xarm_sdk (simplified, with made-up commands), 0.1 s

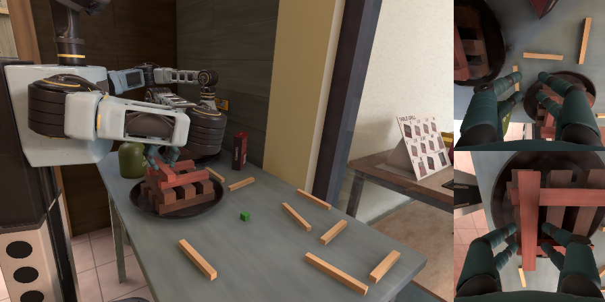R 269 44 995, 0 0 -100, 96 29 0, 37, tips 19 -27 131, 19 27 131, -19 27 131, -19 -27 131. L 476 258 1050, -1 0 -100, 32 -95 -1, 23, tips 19 21 131, 19 -19 131, -19 -19 130, -19 19 130. Base. Camera 219 -776 1321, 31 90 -32, 95 -31 5
right.set_servo_cartesian([269.1, 43.6, 994.9, 179.8, 0.0, 106.6])
right.set_gripper_position(283)
right.move_thumb(18.6, -26.7, 131.1)
right.move_index(18.6, 26.8, 130.9)
right.move_middle(-18.6, 27.3, 131.3)
right.move_ring(-18.6, -26.5, 130.8)
left.set_servo_cartesian([476.1, 258.3, 1050.2, -179.6, 0.4, 18.4])
left.set_gripper_position(177)
left.move_thumb(18.6, 20.7, 130.7)
left.move_index(18.6, -18.8, 130.7)
left.move_middle(-18.6, -18.7, 130.5)
left.move_ring(-18.6, 18.7, 130.4)
base.move(0.0, 0.0, 0.0)

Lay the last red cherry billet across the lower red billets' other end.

right.set_servo_cartesian([278.9, 15.2, 1025.6, 179.8, 0.0, 102.1])
right.set_gripper_position(284)
right.move_thumb(18.6, -26.5, 131.2)
right.move_index(18.6, 26.6, 130.9)
right.move_middle(-18.6, 27.5, 131.2)
right.move_ring(-18.6, -26.4, 130.8)
left.set_servo_cartesian([512.9, 206.6, 1015.6, -180.2, 0.2, 20.9])
left.set_gripper_position(207)
left.move_thumb(18.6, 22.0, 131.1)
left.move_index(18.6, -22.1, 131.6)
left.move_middle(-18.6, -22.4, 131.3)
left.move_ring(-18.6, 22.1, 131.2)
base.move(0.1, -0.1, 0.0)
